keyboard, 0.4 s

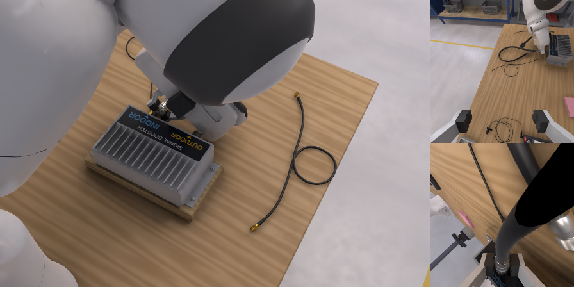R -78 705 546, -72 68 -12, 67 65 -37, 19. L -324 468 822, 74 66 -12, -24 9 -97, 80. Camera 1553, 2 83 56, 100 -2 0

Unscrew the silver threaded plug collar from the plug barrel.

R> z15
